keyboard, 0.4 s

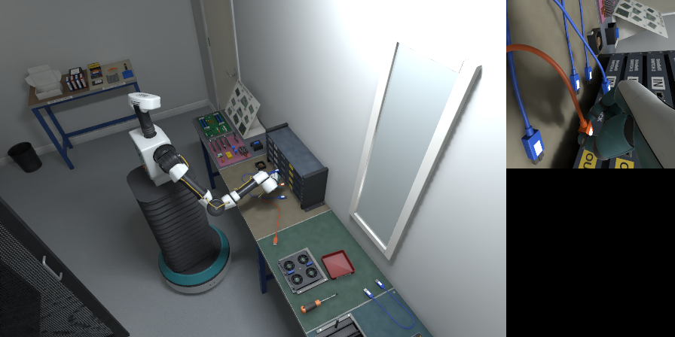R 67 1489 1351, 59 76 27, -40 -1 91, 8, tips 14 31 125, 16 62 126, 7 45 63, -10 43 57, -22 42 51. Base. Camera 1564, -5 70 71, 100 6 0

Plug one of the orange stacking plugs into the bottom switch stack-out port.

> d11 r1 w8 i3 l3 x7
